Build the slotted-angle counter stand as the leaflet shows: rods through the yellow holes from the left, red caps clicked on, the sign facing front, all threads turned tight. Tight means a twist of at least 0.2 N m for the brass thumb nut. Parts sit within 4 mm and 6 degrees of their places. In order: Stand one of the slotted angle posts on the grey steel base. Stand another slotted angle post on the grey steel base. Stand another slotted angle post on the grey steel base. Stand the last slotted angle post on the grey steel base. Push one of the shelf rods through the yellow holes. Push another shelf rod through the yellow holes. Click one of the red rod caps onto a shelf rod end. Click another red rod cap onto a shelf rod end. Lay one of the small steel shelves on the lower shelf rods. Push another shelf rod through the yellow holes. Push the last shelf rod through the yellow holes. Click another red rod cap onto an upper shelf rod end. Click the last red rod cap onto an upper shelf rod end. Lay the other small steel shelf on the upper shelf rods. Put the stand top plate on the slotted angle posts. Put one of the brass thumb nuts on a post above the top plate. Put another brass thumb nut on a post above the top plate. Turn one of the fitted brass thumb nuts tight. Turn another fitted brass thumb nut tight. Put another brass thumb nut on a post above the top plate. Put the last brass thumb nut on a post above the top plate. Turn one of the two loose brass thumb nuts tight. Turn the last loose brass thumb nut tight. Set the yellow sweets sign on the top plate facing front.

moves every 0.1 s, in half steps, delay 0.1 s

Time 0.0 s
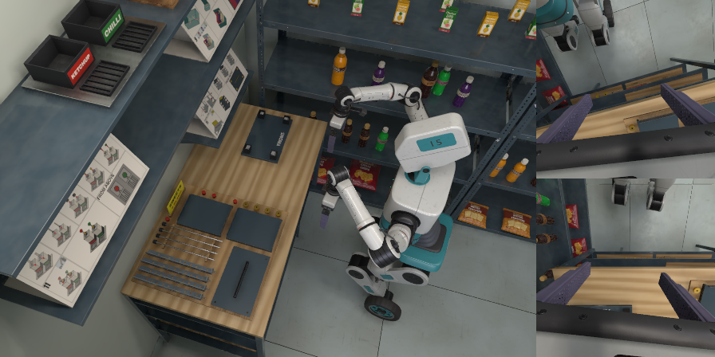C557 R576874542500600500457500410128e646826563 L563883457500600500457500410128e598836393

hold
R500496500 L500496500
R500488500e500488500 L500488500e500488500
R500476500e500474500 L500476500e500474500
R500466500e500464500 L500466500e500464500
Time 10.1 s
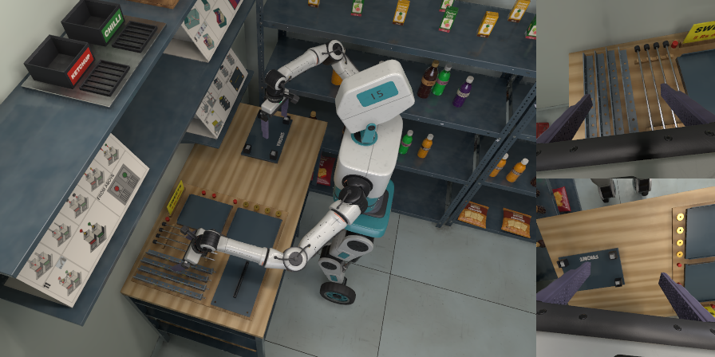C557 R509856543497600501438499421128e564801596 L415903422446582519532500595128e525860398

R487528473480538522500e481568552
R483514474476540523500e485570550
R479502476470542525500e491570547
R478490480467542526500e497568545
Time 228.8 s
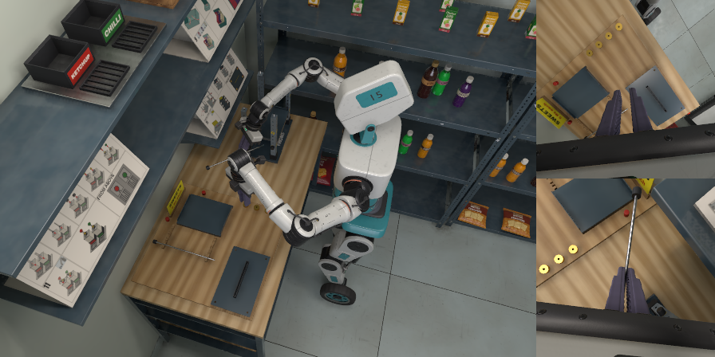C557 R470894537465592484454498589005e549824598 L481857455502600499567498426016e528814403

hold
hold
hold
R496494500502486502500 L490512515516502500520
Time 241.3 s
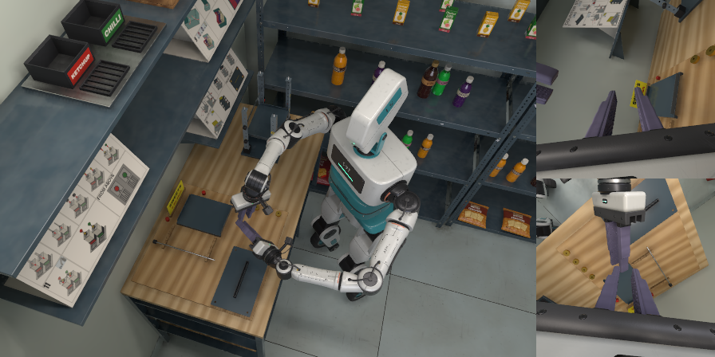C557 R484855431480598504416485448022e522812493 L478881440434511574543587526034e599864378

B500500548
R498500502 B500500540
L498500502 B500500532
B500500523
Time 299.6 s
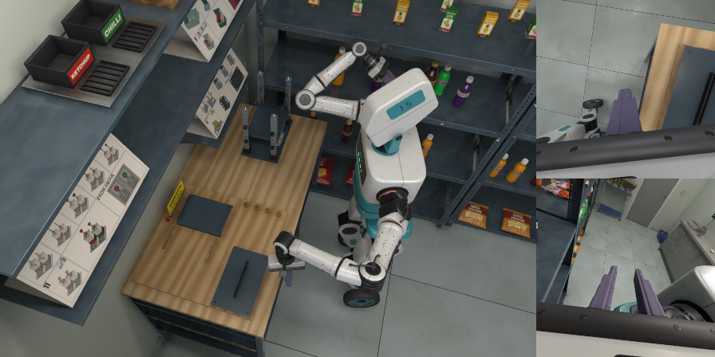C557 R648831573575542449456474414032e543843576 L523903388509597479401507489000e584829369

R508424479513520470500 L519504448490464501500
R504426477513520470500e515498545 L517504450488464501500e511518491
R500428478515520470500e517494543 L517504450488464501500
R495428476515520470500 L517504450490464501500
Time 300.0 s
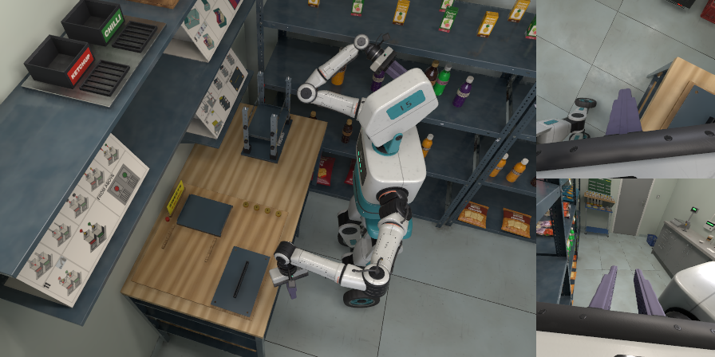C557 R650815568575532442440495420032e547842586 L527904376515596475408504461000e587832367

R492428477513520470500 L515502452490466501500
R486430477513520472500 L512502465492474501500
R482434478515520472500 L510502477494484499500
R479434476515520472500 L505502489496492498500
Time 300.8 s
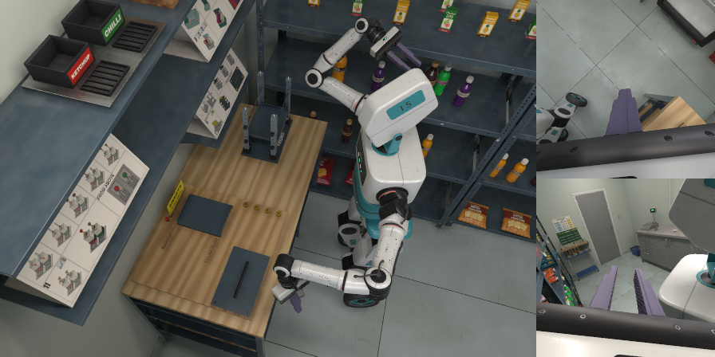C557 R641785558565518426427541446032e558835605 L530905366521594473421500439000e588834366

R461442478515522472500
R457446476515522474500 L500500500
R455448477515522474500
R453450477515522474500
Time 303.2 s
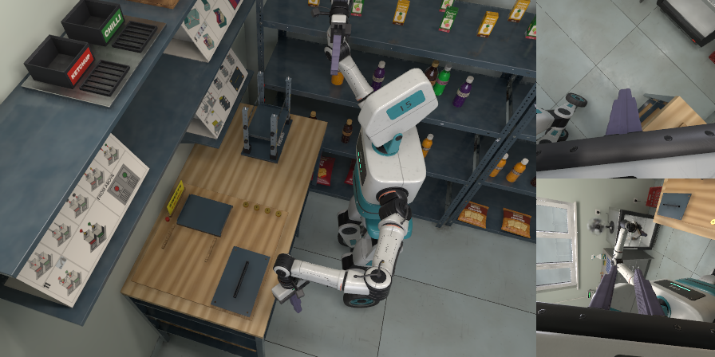C557 R556765527487551415517585549032e574803603 L530905366521594472420500439000e588834366

R453560513516530484500
R464570520518530484500
R471576527518530484500
R475576531518528484500
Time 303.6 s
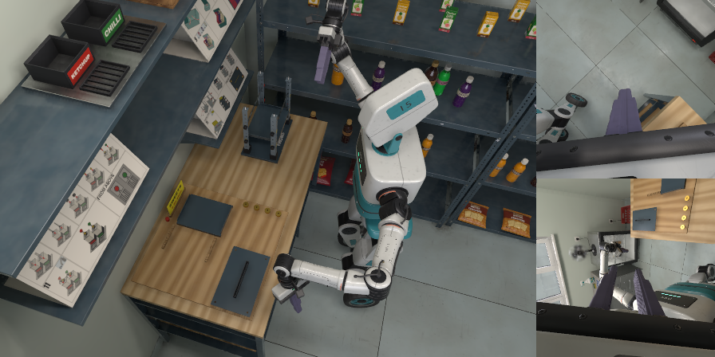C557 R546780530476564427539575553032e575806607 L530905366521594473420500439000e588834366

R477576533518528484500
R477576535518528484500
R480576536518528484500
R480574538518530484500e520510522
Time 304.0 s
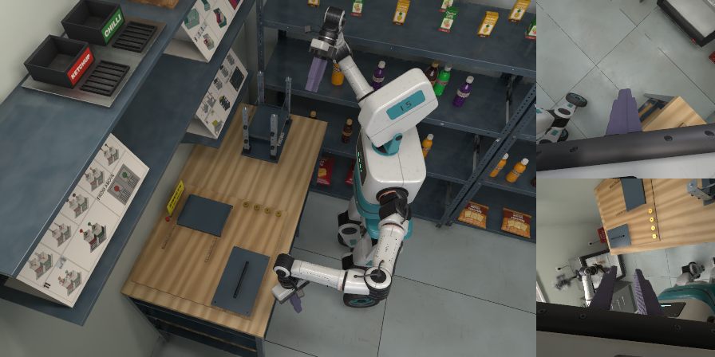C557 R541797538470577443559562552032e577811612 L530905366521594473420500439000e588834366

R480574540518530484500e522508522
R484574542519528486500e518510518
R483574544519528486500e520508516
R483572546519530486500e518508514
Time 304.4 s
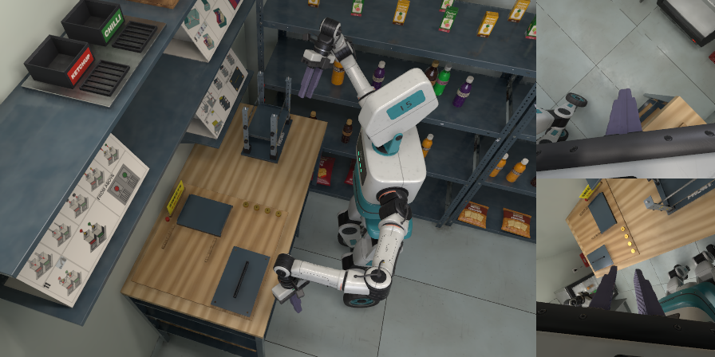C557 R537814547469587461577547544032e582813616 L530905366521594473420500439000e588834366

R487566544517528488500
R493540527511518493500
R497512508
hold
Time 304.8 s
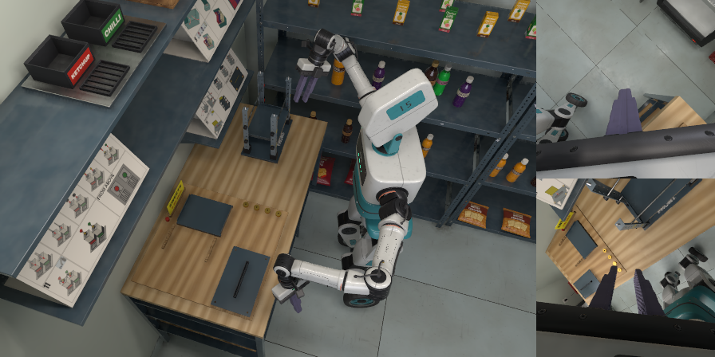C557 R535826555470592475587537534032e583814618 L530905366521594472420500439000e588834366

hold
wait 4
R500500498
hold
hold
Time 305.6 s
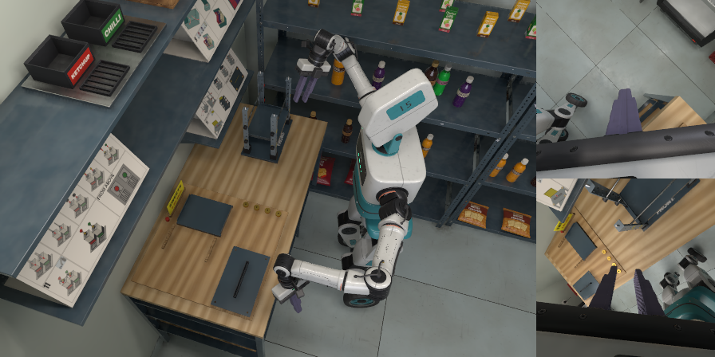C557 R535825554470592475586537534032e583814618 L530905366521594472420500439000e588834366

hold
B500500503
B500500510
B500500519
B500500529
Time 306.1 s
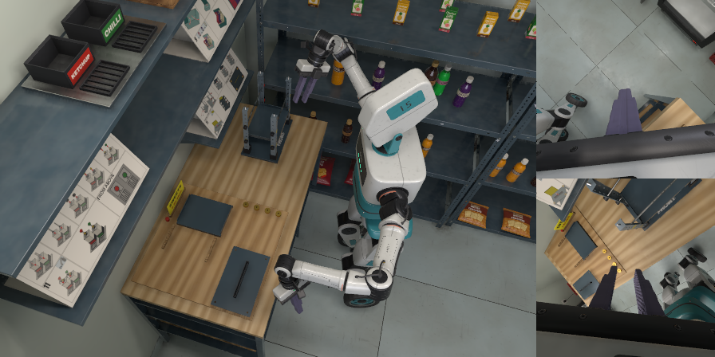C557 R533825552471592475586537536032e579814616 L533905364522594473422500438000e592834365

L502500498 B500500539
R500500498 B500500548
L502500498 B500500556
B500500563
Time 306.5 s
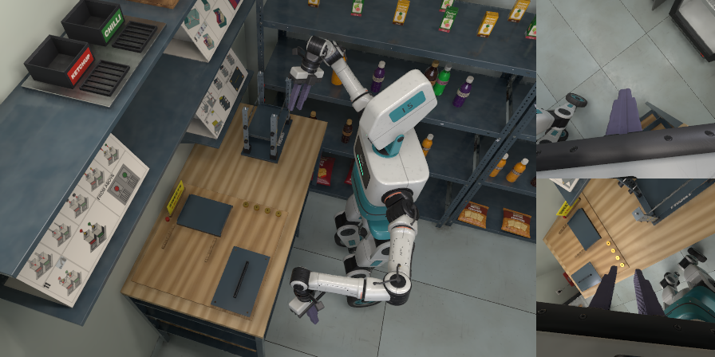C557 R527825539474592471580537547032e563814608 L551905352525594476430500428000e612834360

R500498498 B500500568
B500500572
R500500500 L502500500 B500500575
B500500577
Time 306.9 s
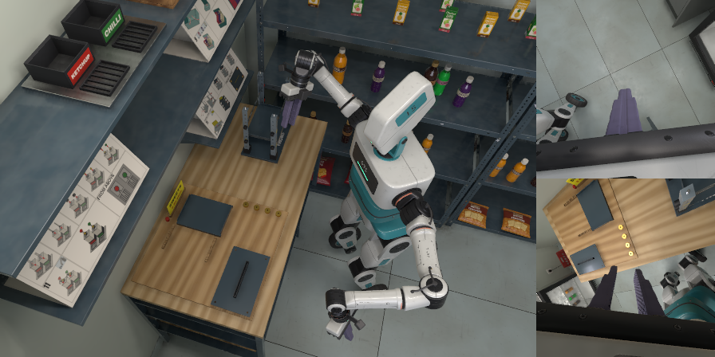C557 R520825515481592466568537563032e540814590 L584905339529594482448500415000e643834360

R500500500 L502500500500498500500 B500500578
L500500500 B500500577
L500500500500500500500 B500500574
B500500569
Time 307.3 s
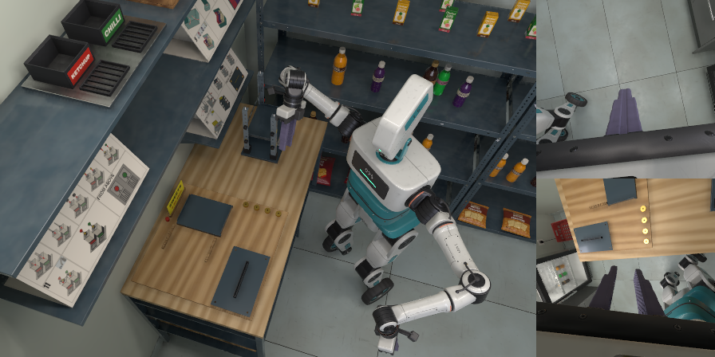C557 R519825488490592463551537578032e520814565 L624905332533594490470500405000e675834367

B500500564
L498500500 B500500559
B500500552
B500500543
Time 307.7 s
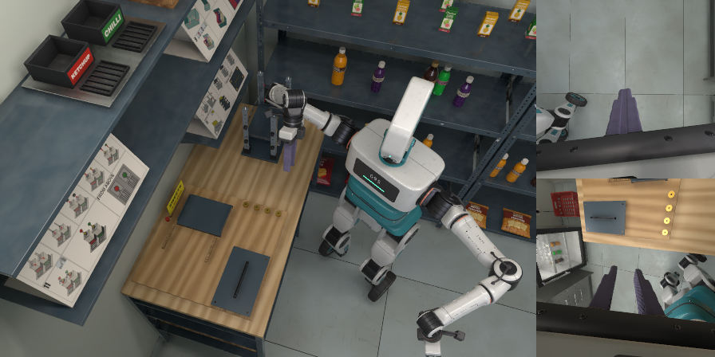C557 R523825467497592462535537586032e509814544 L656905334534594496489500401000e698834377

B500500534
R498500502 L498500500 B500500524
B500500514
R498500502 L496500500 B502500505
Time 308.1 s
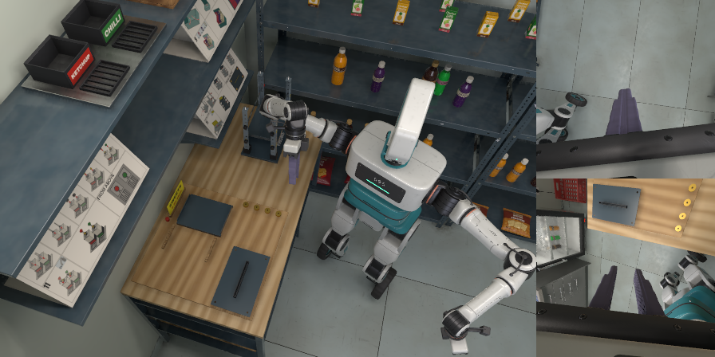C557 R526825457501592462527537589032e506814534 L671905337534594500499500400000e708834383

B509500500
L498500498 B521500499
B535500500
B547500500
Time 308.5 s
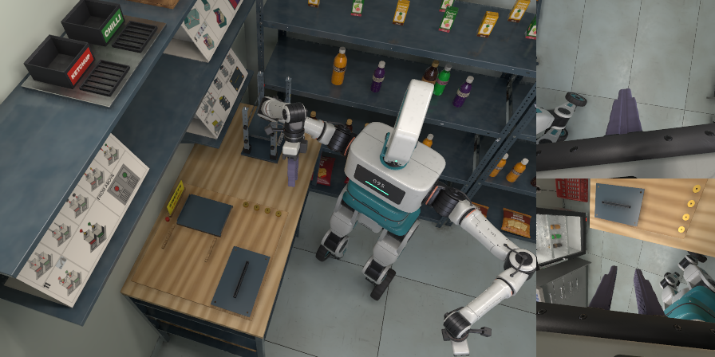C557 R522825453501592461526537589032e500814527 L667905333534594499499500400000e702834376

B554500500
B558500499
B560500499
B558500500
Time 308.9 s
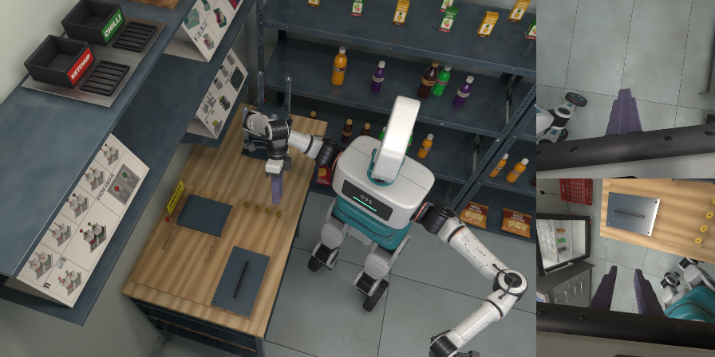C557 R507825433501592461527537589032e485814508 L651905313534594499499500400000e685834356

L500500500 B552500500
B544500500
B534500500
B521500500
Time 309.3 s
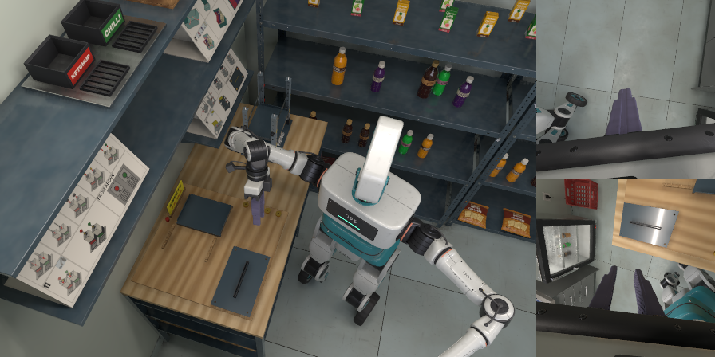C557 R492825415501592462527537589032e472814492 L637905295535594500499500400000e673834340

B508500499
B500500497
B498500492
B500500486
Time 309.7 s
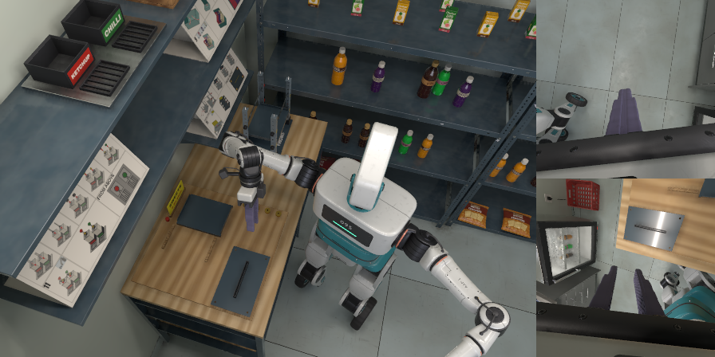C557 R490825414501592462527537589032e471814492 L634905293534594499498500400000e670834337

B501500479
R498502500 L498500498 B501500474
B500500468
B500500463
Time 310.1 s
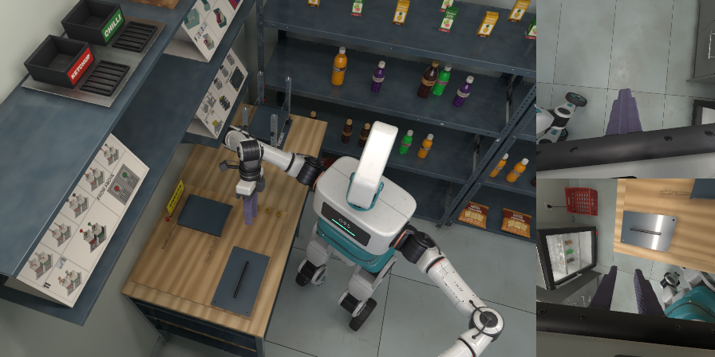C557 R488825421498592462533537587032e474814502 L623905290534594497491500400000e661834332

L498500500500502500500 B500500458
B501500453
R500500502 B501500448
B500500443
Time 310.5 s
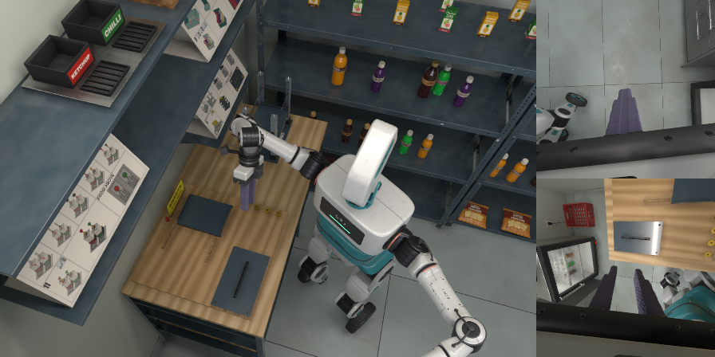C557 R484825436493592462545537581032e483814518 L600905288533594492477500403000e642834323

B499500439
B500500436
L498500500 B500500432
R498500500 B500500429
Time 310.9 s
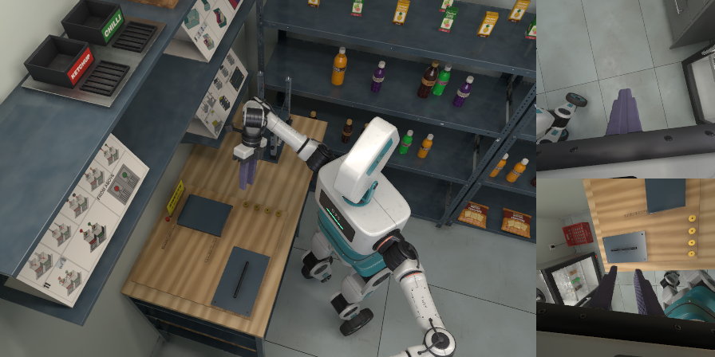C557 R483825458485592464560537571032e498814540 L568905290531594486458500409000e615834316

B500500426
B500500423
B500500421
B500500420
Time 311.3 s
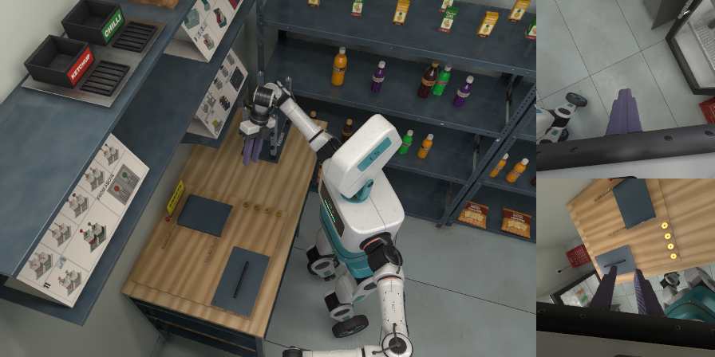C557 R488825484478592469575537555032e522815560 L530905301527594479438500421000e582834316

B500500418
B500500417
B500500417
B500500418
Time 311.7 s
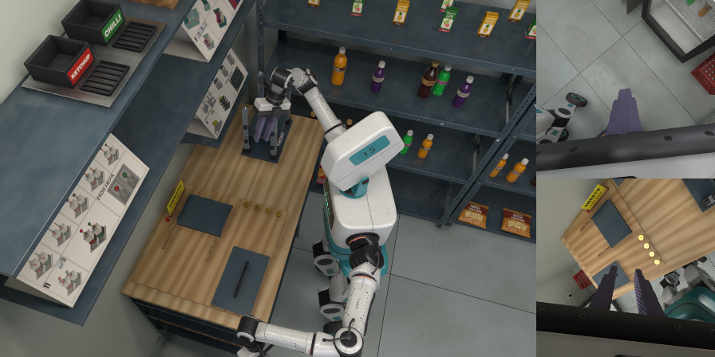C557 R499825510470592475586537534032e552815575 L494905322521594473420500440000e548834323

B500500418
B500500418
B500500419
B500500421
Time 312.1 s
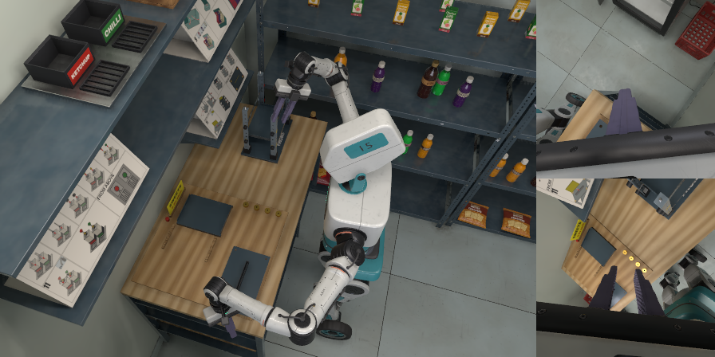C557 R517825533465592484592537511032e584815582 L464905352513594468408500462000e517834340

B500500424
B500500426
B500500429
B500500432
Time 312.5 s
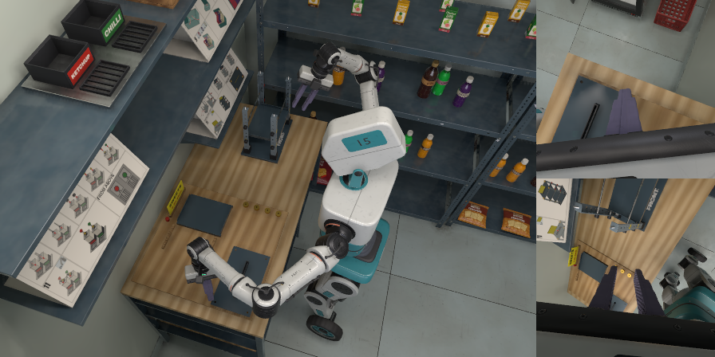C557 R538825549462592492592537489032e615815581 L444905386506594466401500485000e493834361

B500500436
B500500440
B500500444
L500500498 B500500448
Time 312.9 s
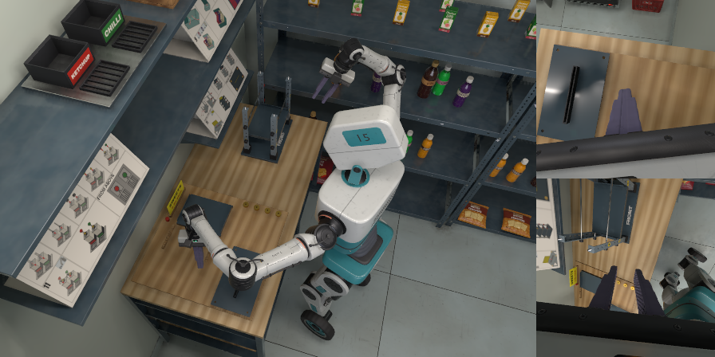C557 R558825558461592500588537471032e639815575 L434905417499594465400500504000e477834382

B500500453
B500500458
R498500498 B500500463
B500500469
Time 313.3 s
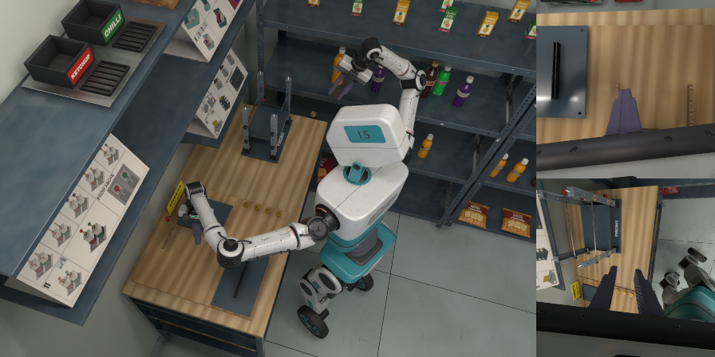C557 R574825562462592505583537459032e655814568 L431905440494594466402500519000e469834398

L500500498 B500500475
B500500480
B500500486
R498500500 L500500498 B500500492
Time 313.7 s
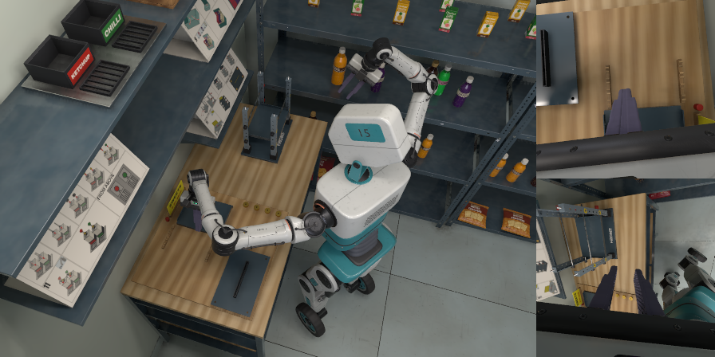C557 R581825563462592508580537453032e662814564 L430905452491594467403500526000e466834406

hold
B500500499
B500500498
B500500495
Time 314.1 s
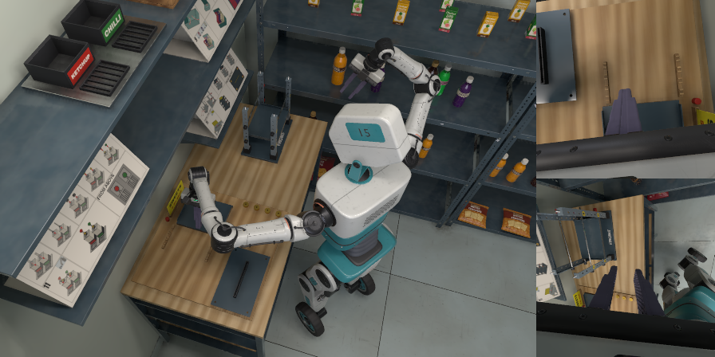C557 R582825563462592509580537452032e662814563 L430905453491594467404500527000e465834407

B500500493
B500500492
B500500491
B500500490
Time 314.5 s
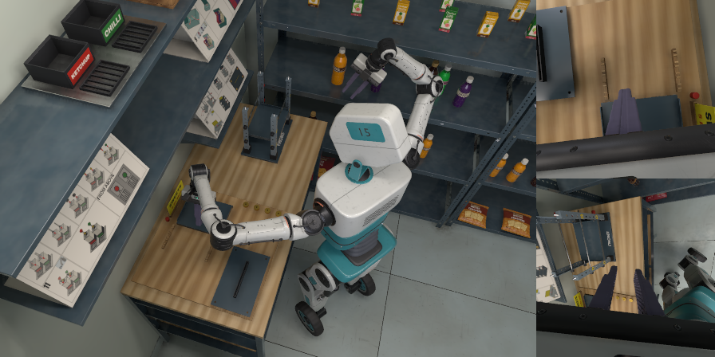C557 R585825564463592510578537450032e665814562 L430905457490594467404500529000e464834410

B500500489
B500500487
B500500486
B500500485
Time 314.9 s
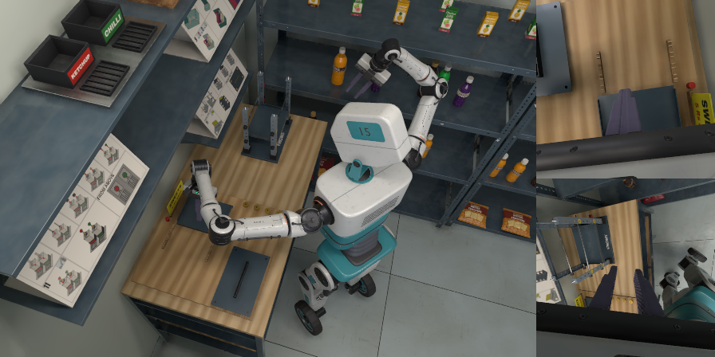C557 R590825564463592511576537447032e669814559 L430905464489594468406500533000e463834415

B500500484
B500500484
B500500484
B500500483
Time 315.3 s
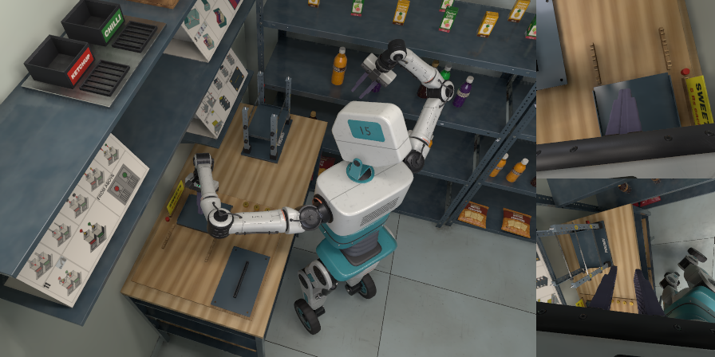C557 R595825564464592513574537443032e675814555 L431905472487594468407500538000e461834422

B500500483
B500500483
B500500483
B500500483
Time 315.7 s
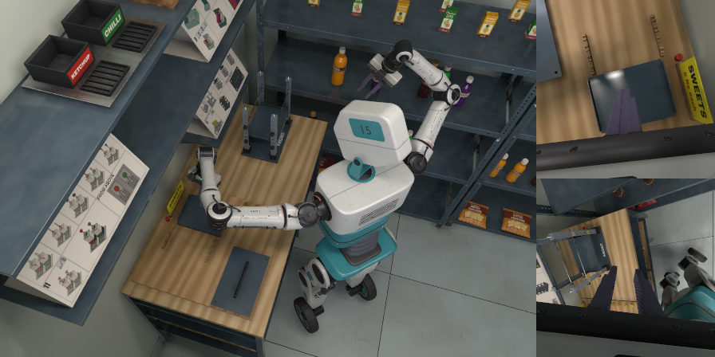C557 R601825564464592515570537439032e680814551 L433905481485594469409500543000e459834429

B500500484
B500500485
B500500486
B500500487
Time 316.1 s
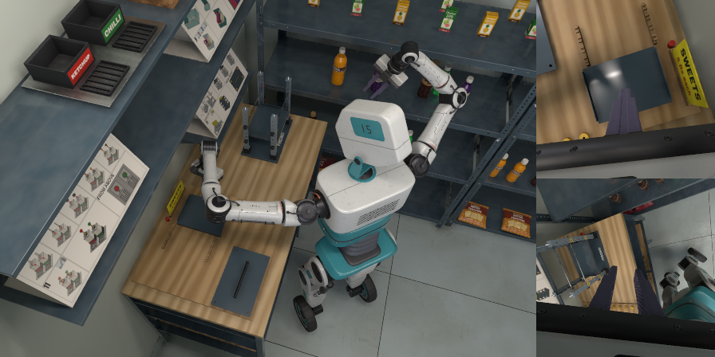C557 R607825564465592516567537436032e685814546 L434905488484594470412500547000e458834435

B500500488
B500500489
B500500490
B500500491
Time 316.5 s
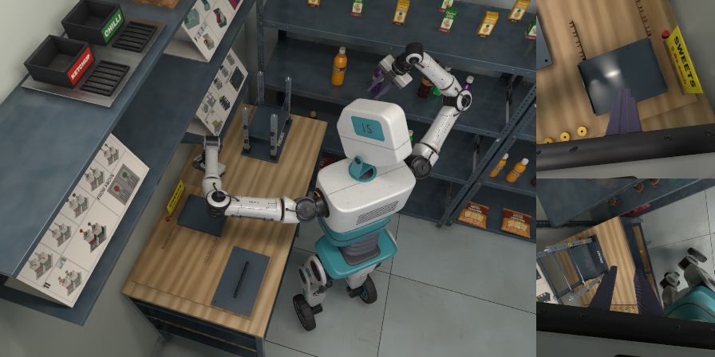C557 R610825563466592518565537434032e688814543 L435905494483594470413500550000e458834440

B500500493
B500500495
B500500497
B500500498
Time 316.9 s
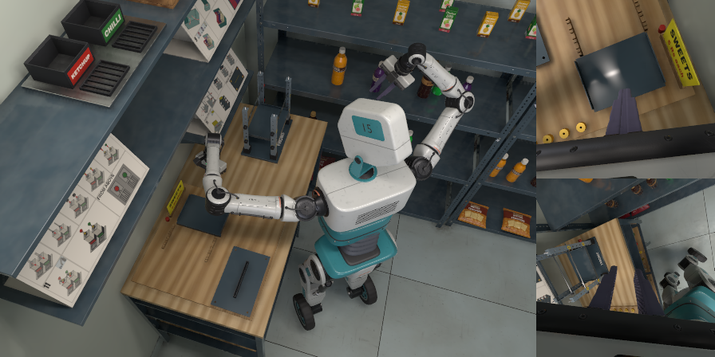C557 R612825563466592518564537433032e689814542 L436905497482594470414500551000e458834442

hold
B500500499
B500500497
B500500495
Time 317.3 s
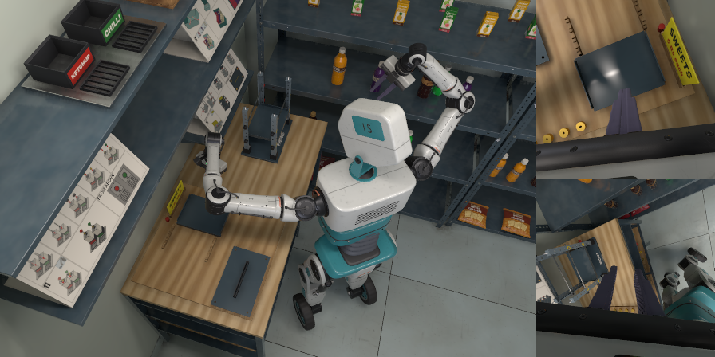C557 R613825563466592518564537432032e690814541 L436905497482594471414500552000e458834443

B500500494
B500500493
B500500493
B500500492
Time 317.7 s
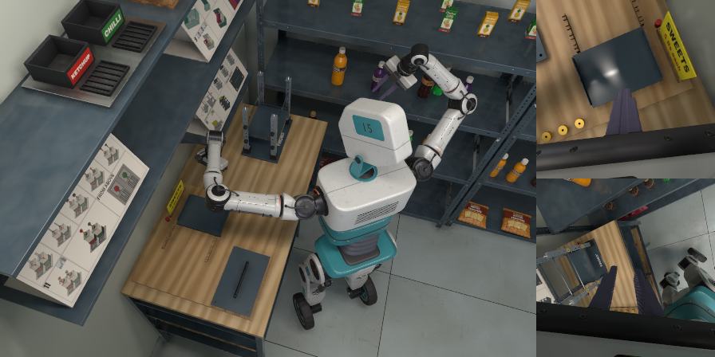C557 R615825562467592519562537431032e692814539 L437905501482594471416500554000e457834446

B500500492
B500500493
B500500494
B500500494
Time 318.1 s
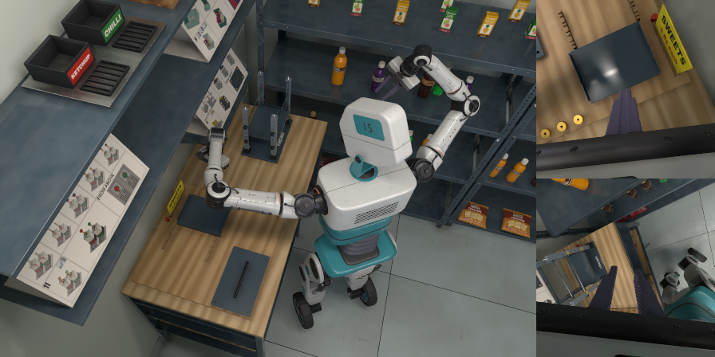C557 R618825562467592520561537430032e694814537 L438905504481594471417500555000e457834449

B500500495
hold
L502500502 B500500499
hold
hold
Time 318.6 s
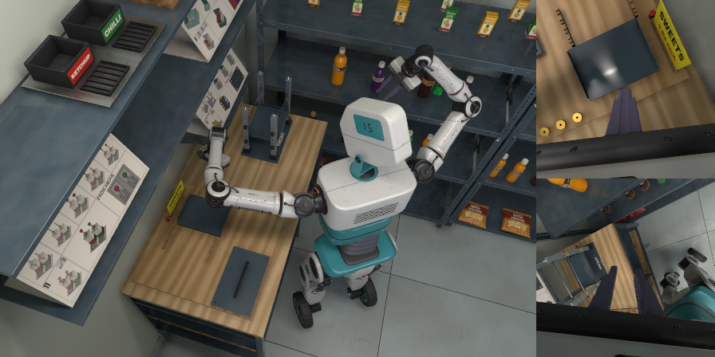C557 R619825561467592520560537429032e694814536 L439905505481594472417500556000e457834450

L500500500500500500500
hold
hold
hold
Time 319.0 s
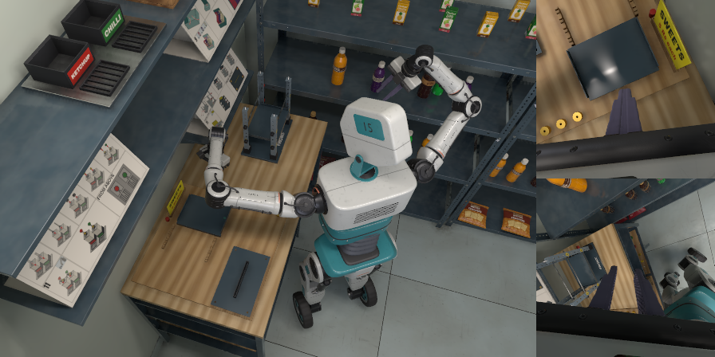C557 R619825562467592520560537429032e694814536 L439905506481594472417500556000e457834449

L500500500
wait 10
L494498481
L484494459
L465488453500498498500
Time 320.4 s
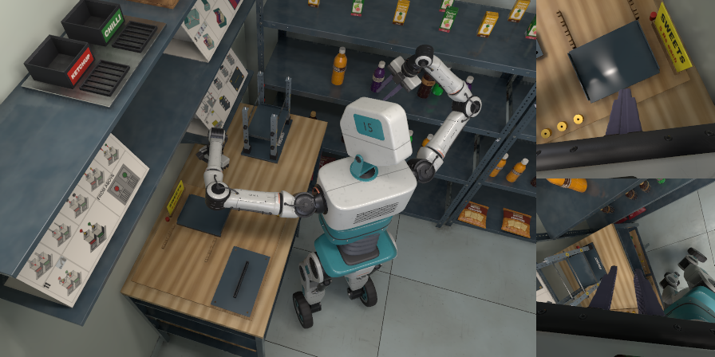C557 R619825562467592520560537429032e694814536 L437904501481594472417500556000e457836445

L445486459500496496500
L428484467499492494500
L415484473499492494500
L409490471498492496500
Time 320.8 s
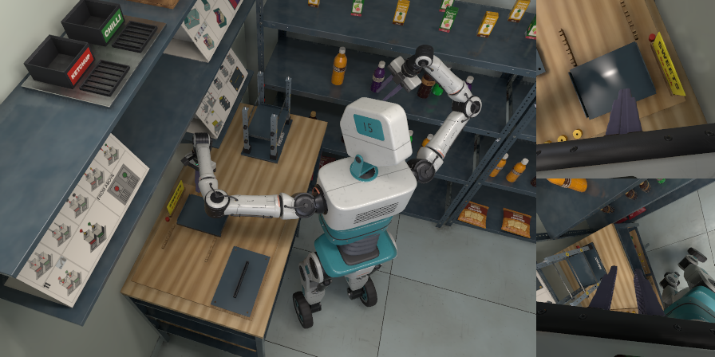C557 R619825562467592520560537429032e694814536 L422901493487595472415504552000e457837442

L408496467498494500534
L407504461501494506500e499492514
L409514457499494508500e500500516
L415526459499496508500e498514518
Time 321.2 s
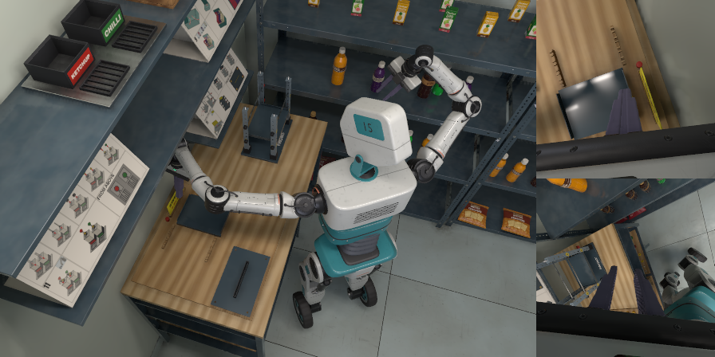C557 R619825562467592520560537429032e694814536 L402902485488595470412503547001e457837446

L426546464499498508500
L452570479
L479582492500500504500
L494556499
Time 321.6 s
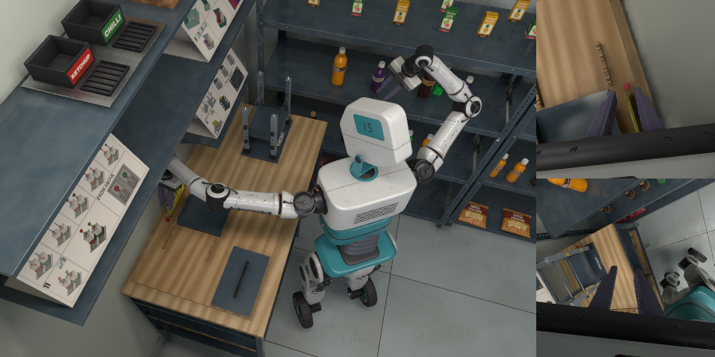C557 R619825562467592520560537429032e694814536 L391916479486594470411501546034e456842451

hold
hold
hold
L497526492
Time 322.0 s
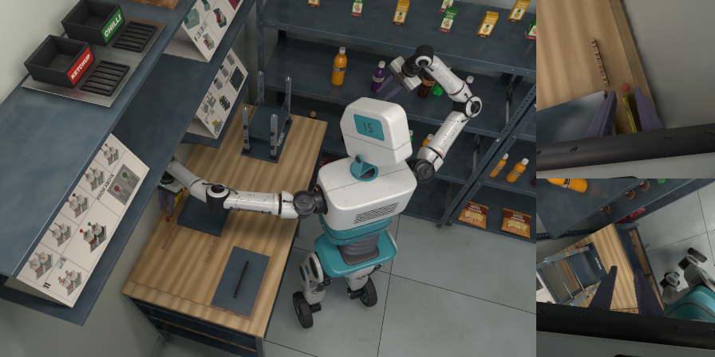C557 R619825562467592520560537429032e694814536 L391918480485594470411500546034e456842450

L492548485
L492550483
L493542487
L495534490
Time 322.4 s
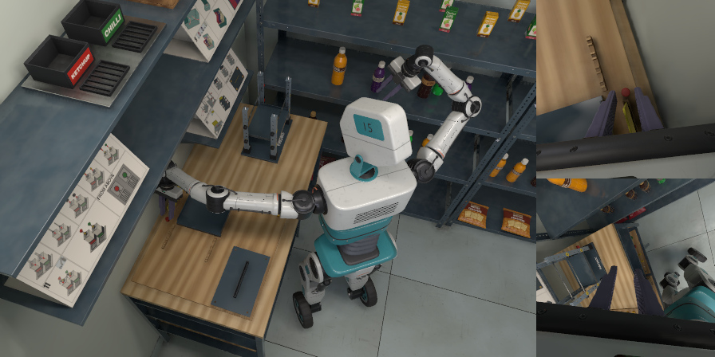C557 R619825562467592520560537429032e694814536 L389928476485594470411500546034e456846451

L495528492
L497516494
L500506498
hold
